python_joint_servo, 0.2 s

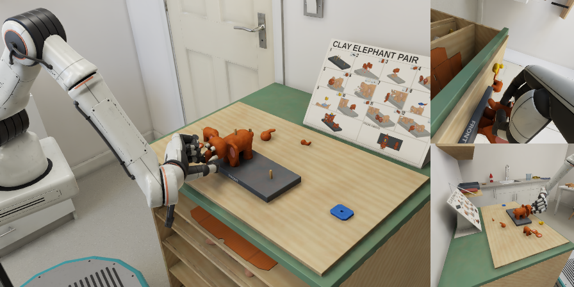R joints 59 41 106 35 103 103, 535 -277 77, 92 14 -36, -14 99 3, 2, tips 25 49 155, 26 80 157, 9 64 89, -15 61 80, -31 59 72. Torso joints 486. Base. Camera 111 -1172 730, 38 77 -52, 86 -50 -11
arm.servo_j([1.033, 0.723, 1.850, 0.617, 1.800, 1.801])
arm.gripper.move(0.002)
arm.move_thumb(0.025, 0.049, 0.155)
arm.move_index(0.026, 0.080, 0.157)
arm.move_middle(0.009, 0.064, 0.089)
arm.move_ring(-0.015, 0.061, 0.080)
arm.move_little(-0.031, 0.059, 0.072)
torso.move(0.486)
base.move(0.000, 0.000, 0.000)

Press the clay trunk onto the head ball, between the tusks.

arm.servo_j([1.028, 0.725, 1.844, 0.622, 1.797, 1.807])
arm.gripper.move(0.000)
arm.move_thumb(0.027, 0.064, 0.147)
arm.move_index(0.029, 0.065, 0.149)
arm.move_ring(-0.015, 0.061, 0.079)
arm.move_little(-0.030, 0.059, 0.073)
